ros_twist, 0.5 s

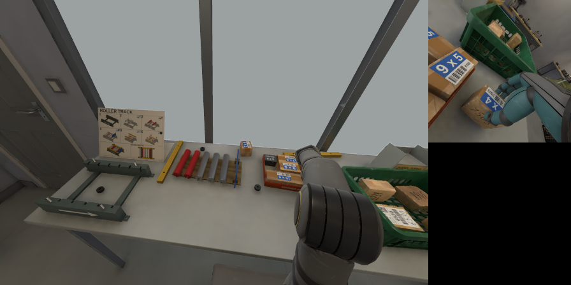R 408 -207 928, 0 0 -100, -26 -97 0, 36, tips 13 14 105, 18 63 105, 3 63 105. Base. Camera 26 169 1443, 80 10 -60, 12 -99 0

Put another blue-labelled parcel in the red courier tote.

twist: {linear: {x: 0.050, y: -0.006, z: 0.176}, angular: {x: -0.04, y: -0.08, z: 0.04}}
gripper: {position: 0.021}
thumb: {thumb_x: 0.000, thumb_y: 0.000, thumb_z: 0.000}
index: {index_x: 0.000, index_y: 0.000, index_z: 0.000}
middle: {middle_x: 0.000, middle_y: 0.000, middle_z: 0.000}
cmd_vel: {linear: {x: 0.000, y: 0.000}, angular: {z: 0.000}}
